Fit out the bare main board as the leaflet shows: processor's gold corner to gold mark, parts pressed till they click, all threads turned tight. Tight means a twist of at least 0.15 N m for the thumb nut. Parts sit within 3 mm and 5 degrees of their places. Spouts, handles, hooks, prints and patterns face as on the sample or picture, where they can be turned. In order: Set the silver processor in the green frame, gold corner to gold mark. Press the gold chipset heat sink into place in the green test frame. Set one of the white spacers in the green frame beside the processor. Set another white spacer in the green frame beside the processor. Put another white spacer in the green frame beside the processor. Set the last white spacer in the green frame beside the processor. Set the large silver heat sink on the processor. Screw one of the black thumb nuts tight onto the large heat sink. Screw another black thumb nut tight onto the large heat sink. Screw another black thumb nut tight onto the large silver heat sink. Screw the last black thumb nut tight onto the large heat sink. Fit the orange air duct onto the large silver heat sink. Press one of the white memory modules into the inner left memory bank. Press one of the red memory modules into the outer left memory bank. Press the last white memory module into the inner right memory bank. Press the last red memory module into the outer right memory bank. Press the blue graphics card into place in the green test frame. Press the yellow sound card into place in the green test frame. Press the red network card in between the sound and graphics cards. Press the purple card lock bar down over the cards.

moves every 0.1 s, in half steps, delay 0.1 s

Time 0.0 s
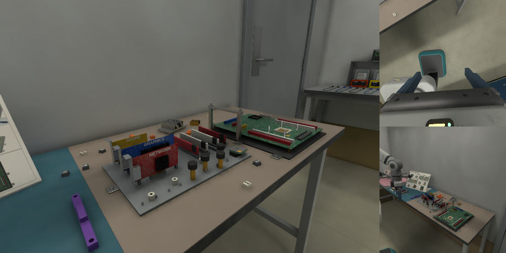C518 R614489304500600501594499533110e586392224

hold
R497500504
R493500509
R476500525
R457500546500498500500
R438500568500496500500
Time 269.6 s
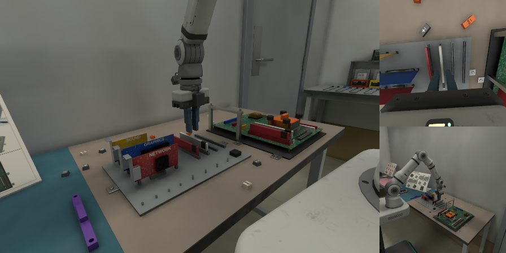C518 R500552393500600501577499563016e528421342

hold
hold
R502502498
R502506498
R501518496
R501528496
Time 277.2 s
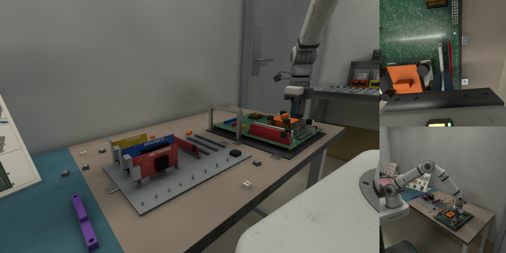C518 R599556426500600501578499563006e582436360

hold
hold
R501500504
R501498504
hold
hold
R500500500500500500500
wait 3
R500500500500500500510
R500500500500500500507
hold
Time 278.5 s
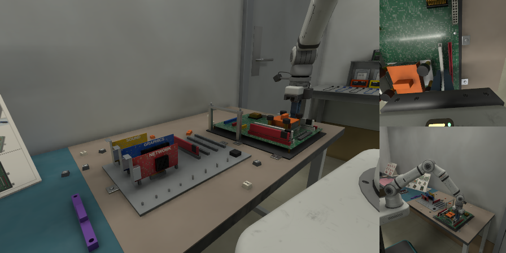C518 R599556426500600501578499563006e582435359

hold
hold
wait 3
R502490502
R499476504
R496450501500500498500
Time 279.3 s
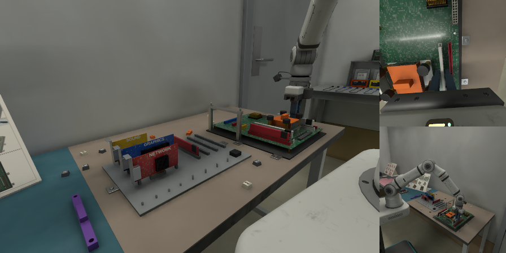C518 R599555427500600501578499563013e582435359

R486428496
R461416487
R437422475
R410446465
R391472458
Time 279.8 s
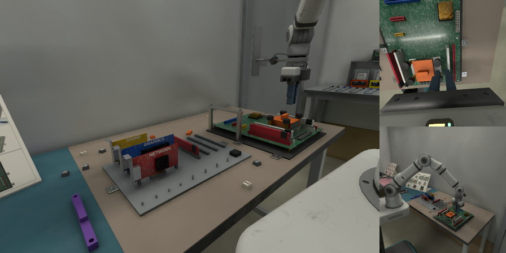C518 R591537424501600501578498563013e576423351

R383490455
R381496455
R381498455
R381500455
R379500455
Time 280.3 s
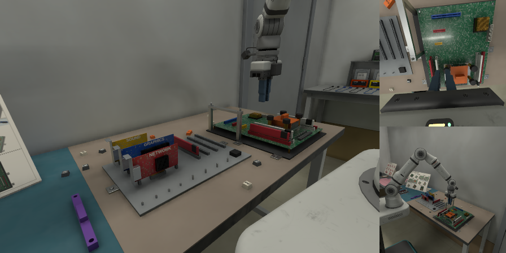C518 R563534413501600501578498563013e560414342

R379500455
R381500455502500500500
R381502455
R381504455
R381514455
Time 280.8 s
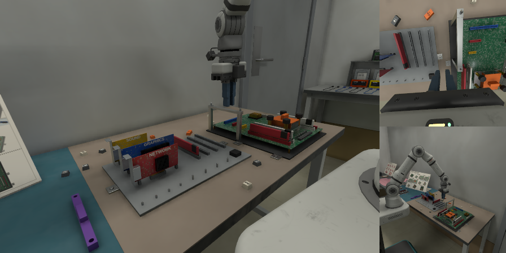C518 R530534401502600502578497563013e545411335

R385534456
R391556458
R414568468
R438568479
R467550487
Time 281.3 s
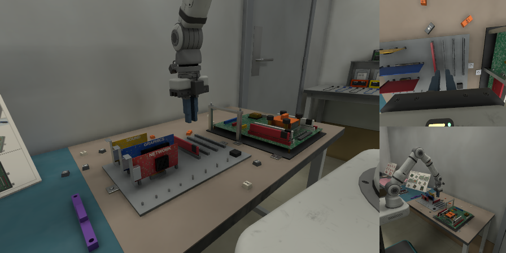C518 R500543389501600502578498563013e528416336

R487526494
R498508500
R500502500
hold
R500500500
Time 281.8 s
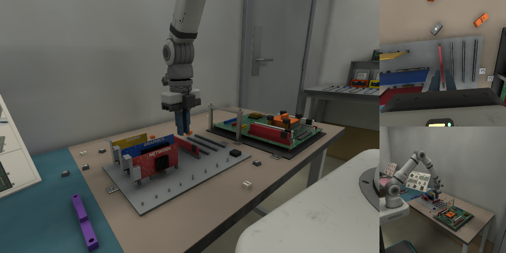C518 R493552387501600502578498563013e524420338

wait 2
R500502500
R500508498
R500518498500498500500
R500528498
R500532500
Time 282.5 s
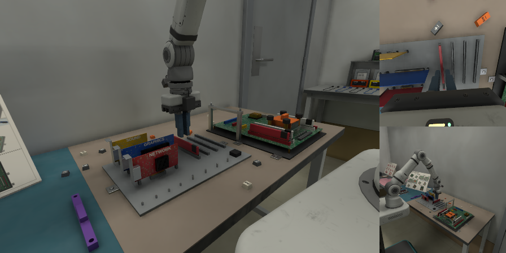C518 R493554387501600502577498563013e523421339

R500530500
R500522500
R500512500
hold
hold
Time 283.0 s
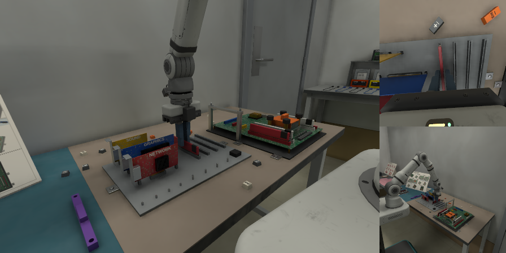C518 R493561387501600502577498564013e521425342

R500498500500500500487
hold
hold
hold
hold
hold
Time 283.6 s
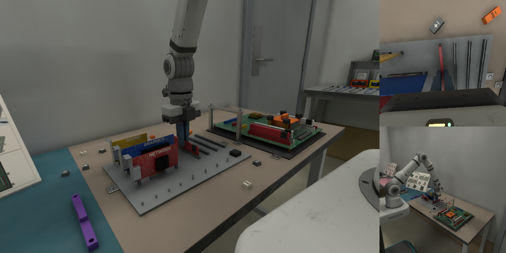C518 R493561387501600502577498564006e521426342

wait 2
R502492500
R502482502
R508456503
R517430506
R537410513
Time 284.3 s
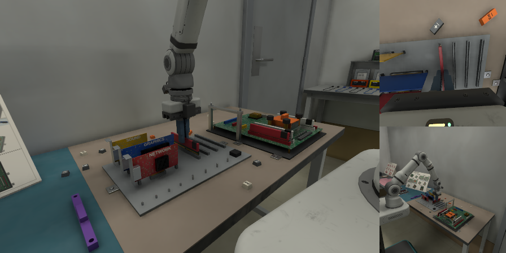C518 R494556387501600502577498564006e523423341

R559402522
R586406534
R603418541
R611446544500500500500
R615472546
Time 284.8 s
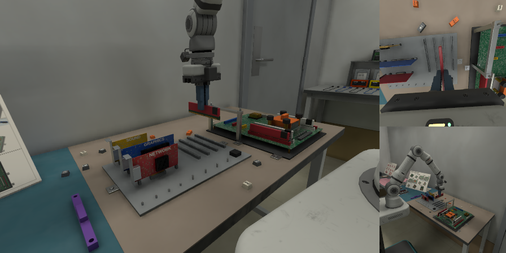C518 R512532394500600502577499564006e538410332

R615488546
R615496546
R615500546
R615502546
R613500546500500500500
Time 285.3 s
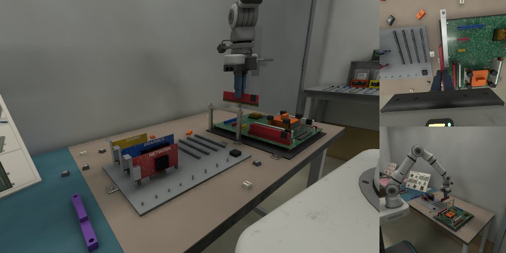C518 R543528407500600502577499564006e553410336

R613500544
R615502544
R615506546
R613520546
R613540546
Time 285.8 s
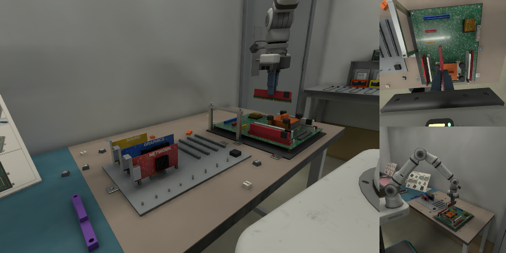C518 R574529419500600501577499564006e567416344

R607564541
R596580538500502500500
R571580528
R544570518500500498500
R519544509
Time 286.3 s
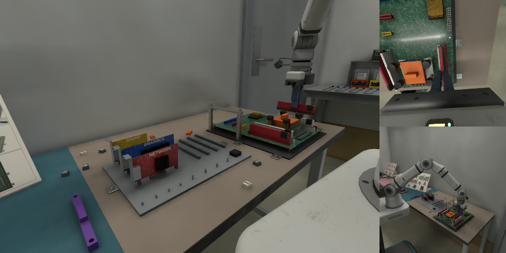C518 R601545429500600501578500563006e582432357

R506522503
hold
hold
R500500500
hold
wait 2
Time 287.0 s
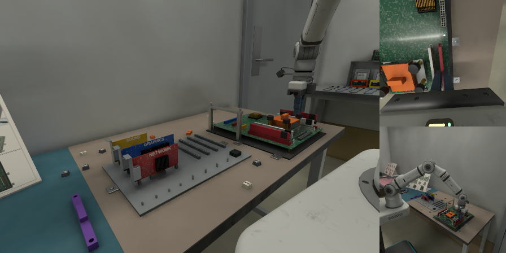C518 R603552431501600501577499563006e584436360

hold
R498502498
R498504498500500502500
R500506498
R502506500
R500506500
R500508500
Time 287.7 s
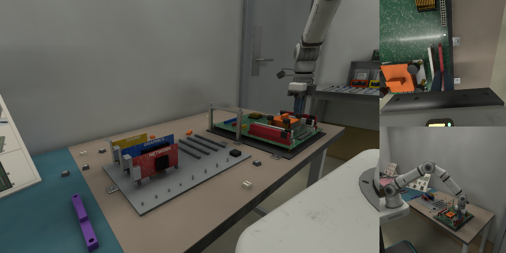C518 R603553430500600501577499563006e584437360

R500508500
R500510500
R500514500
R500512502
R500500500
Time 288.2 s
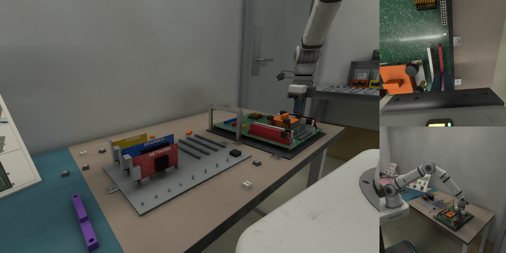C518 R603555430500600501577500563006e584438361

hold
hold
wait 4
R500504502
R500508502
R500514502
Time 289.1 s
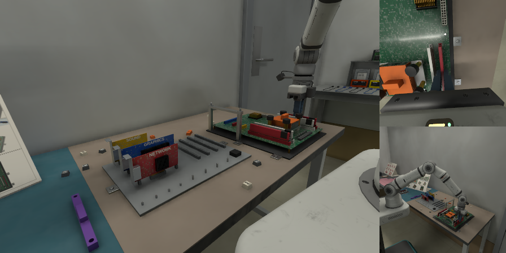C518 R603555430500600501577500563006e584438361

R500518502
R500522500
R500528500
R500532500
R500538500
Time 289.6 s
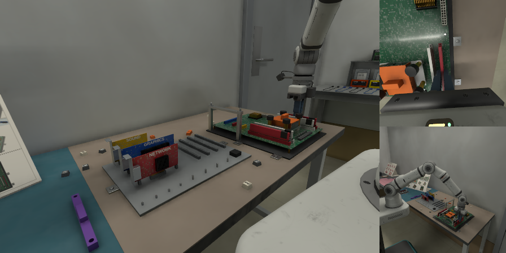C518 R603555430500600501577499563006e584439361

R500542500
R500548500
R501502504
hold
hold
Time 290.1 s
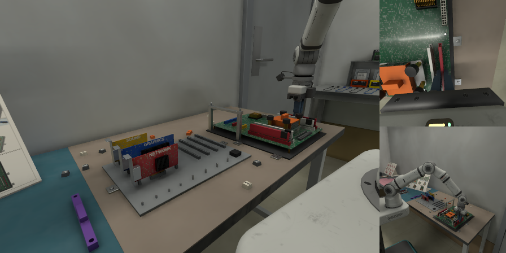C518 R603556430500600501577499563006e584439361

hold
hold
hold
R500500502
hold
R500498502500500500500
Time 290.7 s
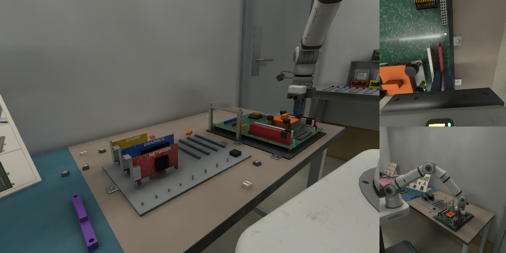C518 R603556430500600501577499563006e584438361

hold
hold
R500498502500500500510
R500498502500500500507
hold
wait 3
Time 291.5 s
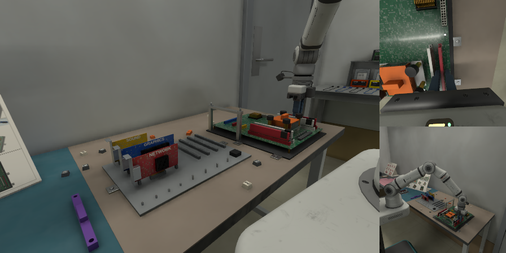C518 R603555430500600501577499563013e584438361

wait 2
R500490500
R500478498
R493452495500502500500
R481430491500508500500
R456422480500516500500
R430432464498524500500
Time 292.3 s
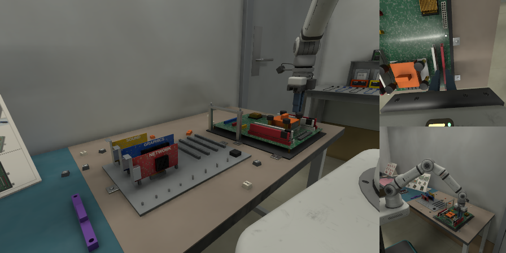C518 R601546429500600501579499561013e582432357

R405456454498532502500
R390480446498538502500
R385496443500540502500
R385500443500540502500
R385500441498540502500
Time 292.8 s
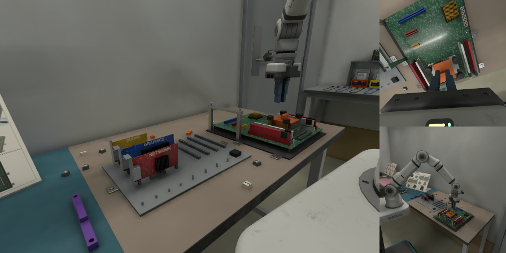C518 R576536417499600501594500535013e569418346

R385500443498540502500
R385500443500540502500
R385500443499540504500
R385498443499540504500
R385498443500540502500
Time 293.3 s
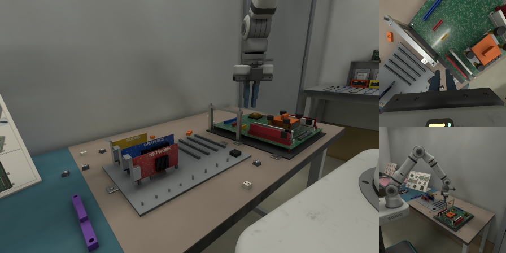C518 R548536403498600501600502502013e554411338

R385500443500540502500
R384500445499540504500
R384500445499540504500
R384500445502542502500
R385500443502542502500
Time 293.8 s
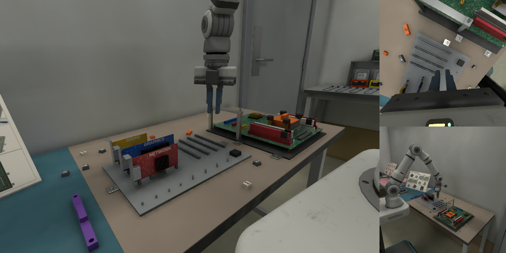C518 R513536386496600502592505462013e540408329

R384500445502540502500
R386500448502540502500
R392504449502538502500
R411514457500530502500
R434526468500522502500
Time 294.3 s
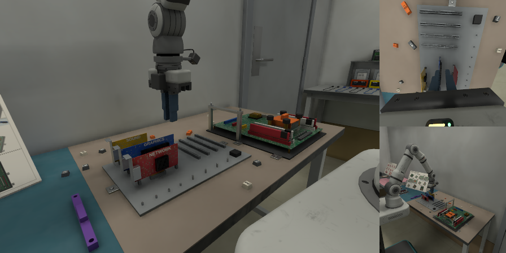C518 R483536371496600505572507431013e525409322

R462528483500514502500
R485522494500506502500
R496510499
R500504500
hold
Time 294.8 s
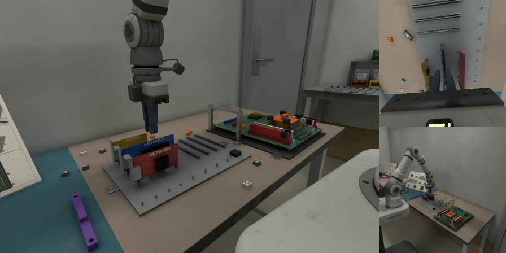C518 R473542367496600506563507423013e518413322

hold
hold
R500502500
R500508500
R498520500
R498532502502500500500
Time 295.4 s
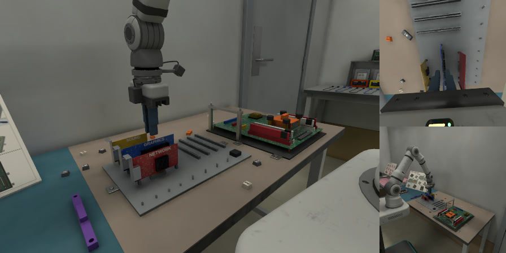C518 R473543367495600505563507423013e518413323

R498536502
R498534502
R500524502
R500514500
R500504500
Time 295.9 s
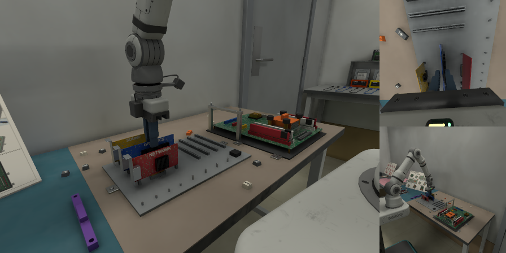C518 R473552367495600506563508423013e514417326

hold
R500500500500500500487
hold
hold
hold
hold
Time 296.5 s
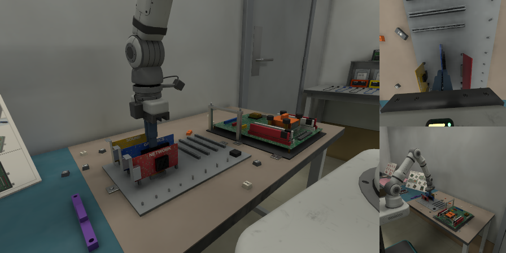C518 R473552367495600506563508423001e513418326

hold
R500490500
R502478502
R507446507
R516420518
R533402539
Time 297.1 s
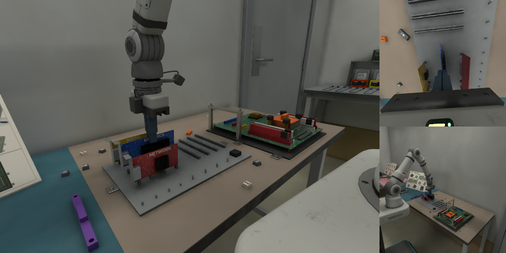C518 R473547368496600506563508423001e516415325

R554398562498500500500
R571414581
R582438594498500498500
R585466599498500498500
R587488599498500498500
